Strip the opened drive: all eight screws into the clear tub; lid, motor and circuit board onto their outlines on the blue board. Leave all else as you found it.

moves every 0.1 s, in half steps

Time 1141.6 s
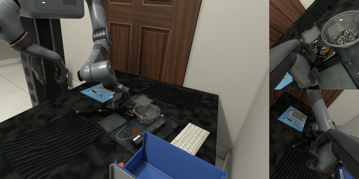C526 R434560380500600500574500567027t517525624i526569625m506569625r485569621e330507372 L494604408496600494443493418011t517473608i526434609m506456574r487460567e464536477

L514510483500500500500e517486477
L507504493e508494491
hold
hold
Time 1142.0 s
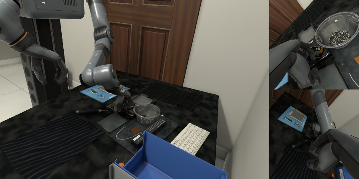C526 R434560380500600500574500567027t517525624i526569625m506569625r485569621e330508372 L496605406496600494443493418011t517473608i526434609m506456574r487460567e466535473

hold
L496504507
L490508513e506504517
L486512520e512506523
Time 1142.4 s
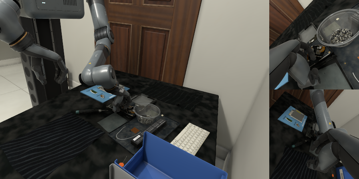C526 R434560380500600500574500567027t517525624i526569625m506569625r485569621e330508372 L495606407496600494443493418011t517473608i526434609m506456574r487460567e466535475

L486514520e504508521
L489516514
L493514504
L496510499
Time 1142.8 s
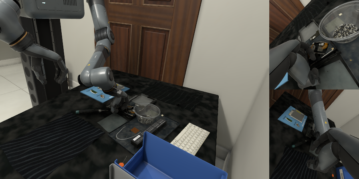C526 R434560380500600500574500567027t517525624i526569625m506569625r485569621e330508372 L493610410496600494443493418011t517473608i526434609m506456574r487460567e467536478

L494504494
L494500492
L494500492
L494500492
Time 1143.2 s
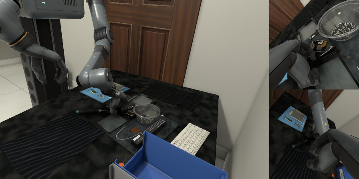C526 R434560380500600500574500567027t517525624i526569625m506569625r485569621e330508372 L491610409496600494443493418012t517473608i526434609m506456574r487460567e466536476

L493500490e506494491
L494500492e513492493
L497500494i500501500e511494494
Le504496499
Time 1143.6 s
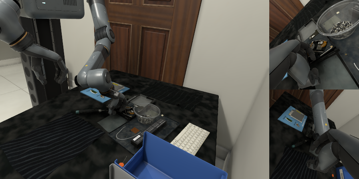C526 R434560380500600500574500567027t517525624i526569625m506569625r485569621e330508372 L490610407496600494443493418011t517473608i526434609m506456574r487460567e467535474

hold
hold
hold
hold
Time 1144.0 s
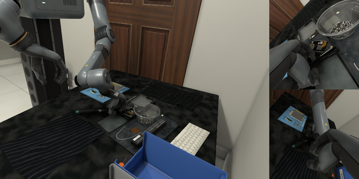C526 R434560380500600500574500567027t517525624i526569625m506569625r485569621e330508372 L490610407496600494443493418011t517473608i526435609m506456574r487460567e467534474

hold
hold
hold
hold
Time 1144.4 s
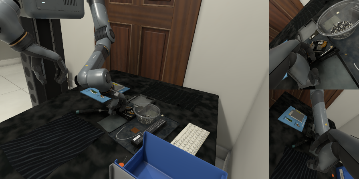C526 R434560380500600500574500567027t517525624i526569625m506569625r485569621e330508372 L490610407496600494443493418011t517473608i526435609m506456574r487460567e467534474

hold
hold
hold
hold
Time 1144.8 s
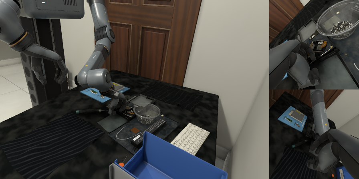C526 R434560380500600500574500567027t517525624i526569625m506569625r485569621e330508372 L490610407496600494443493418011t517473608i526435609m506456574r487460567e467534474

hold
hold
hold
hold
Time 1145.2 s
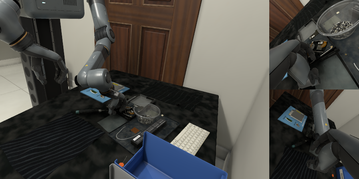C526 R434560380500600500574500567027t517525624i526569625m506569625r485569621e330508372 L490610407496600494443493418011t517473608i526435609m506456574r487460567e467534474

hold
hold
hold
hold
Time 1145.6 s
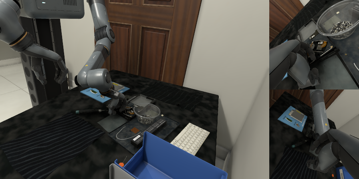C526 R434560380500600500574500567027t517525624i526569625m506569625r485569621e330508372 L490610407496600494443493418011t517473608i526435609m506456574r487460567e467534474

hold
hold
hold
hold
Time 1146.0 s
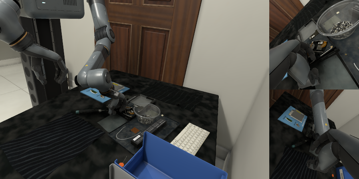C526 R434560380500600500574500567027t517525624i526569625m506569625r485569621e330508372 L490610407496600494443493418011t517473608i526435609m506456574r487460567e467534474

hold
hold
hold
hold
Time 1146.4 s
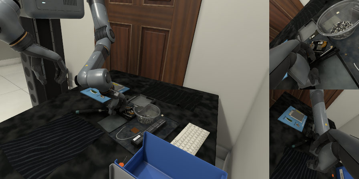C526 R434560380500600500574500567027t517525624i526569625m506569625r485569621e330508372 L490610407496600494443493418011t517473608i526435609m506456574r487460567e467534474

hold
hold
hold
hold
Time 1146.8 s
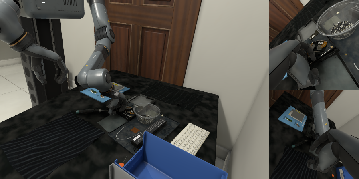C526 R434560380500600500574500567027t517525624i526569625m506569625r485569621e330508372 L490610407496600494443493418011t517473608i526435609m506456574r487460567e467534474

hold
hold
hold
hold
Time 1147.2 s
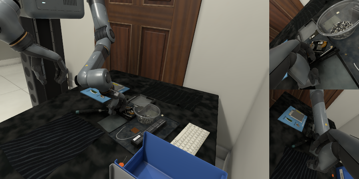C526 R434560380500600500574500567027t517525624i526569625m506569625r485569621e330508372 L490610407496600494443493418011t517473608i526435609m506456574r487460567e467534474

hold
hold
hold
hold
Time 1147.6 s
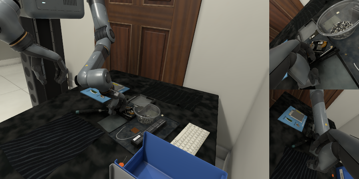C526 R434560380500600500574500567027t517525624i526569625m506569625r485569621e330508372 L490610407496600494443493418011t517473608i526435609m506456574r487460567e467534474

L500496500t500505500i501495500
L501492501t500510500i501489500
L501484504t500513504i501485505
L500474508t500513507i501486508
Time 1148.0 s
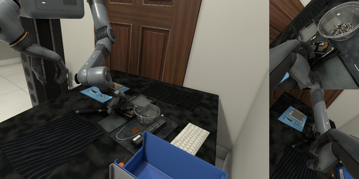C526 R434560380500600500574500567027t517525624i526569625m506569625r485569621e330508372 L491607408496600494443493418029t517484610i527422612m506456574r487460567e468535475

L499462516
L497454520t500505504
L496460521501502499500
L496474521
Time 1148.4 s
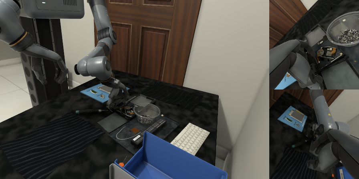C526 R434560380500600500574500567027t517525624i526569625m506569625r485569621e330508372 L490599412496600494442493419039t517491616i527416617m506456574r487460567e469537482

L494482517500504500500
L493482513497504500500e446522515
L495482520501502499500e394532508
L493484530506502500500e404524507
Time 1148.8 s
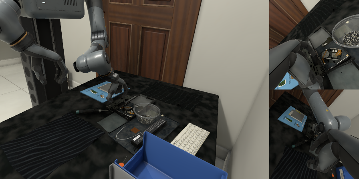C526 R434560380500600500574500567027t517525624i526569625m506569625r485569621e330507372 L489595416496600494441493420039t517491616i527416617m506456575r487460567e459541486

L489472548504506499500e410518523
L488454569503508497500e399516543
L487444585504508496500e401512552
L485442586504508496500e418504554
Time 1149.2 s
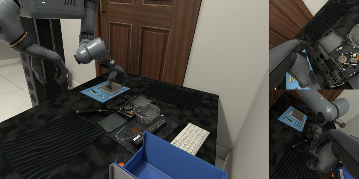C526 R434560380500600500574500567027t517525624i526569625m506569625r485569621e330508372 L487586429497600496437495422039t517491616i527416617m506456575r487460567e438545494

L484444582506510497500e434498556
L485448578506510497500e447496554
L489458562504506496500e461496543
L493472541503504497500e478496528
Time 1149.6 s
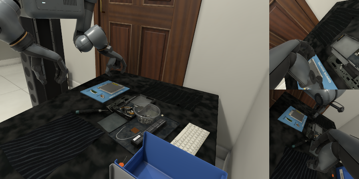C526 R434560380500600500574500567027t517525624i526569625m506569625r485569621e330508372 L485574446500600499433499426039t517491616i527416617m506456575r487460567e426544505

L496486521e489498514
hold
hold
hold
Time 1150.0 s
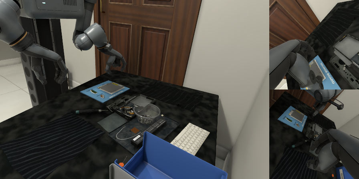C526 R434560380500600500574500567027t517525624i526569625m506569625r485569621e330508372 L485573449500600500432500427039t517491616i527416617m506456575r487460567e425544507

hold
hold
hold
hold
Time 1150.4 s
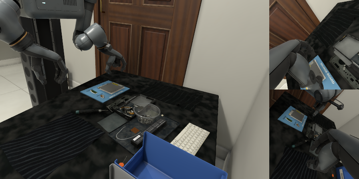C526 R434560380500600500574500567027t517525624i526569625m506569625r485569621e330508372 L485573449500600500432500427039t517491616i527416617m506456575r487460567e425544507

hold
hold
hold
hold
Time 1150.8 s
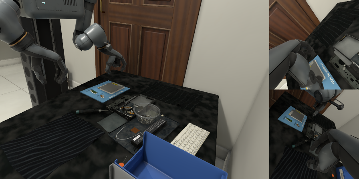C526 R434560380500600500574500567027t517525624i526569625m506569625r485569621e330508372 L485573449500600500432500427039t517491616i527416617m506456575r487460567e425544507

done
